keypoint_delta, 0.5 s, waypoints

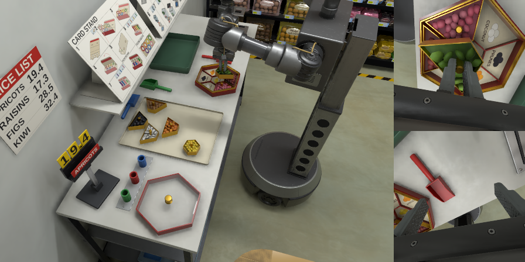R 164 983 1631, 0 100 0, 56 0 83, 110. L 138 1064 1307, 0 100 -1, -95 1 32, 13. Base. Camera 1186, 0 78 63, 100 1 0

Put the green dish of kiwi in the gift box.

R500499500 L531516578512501494489501513 B500500500
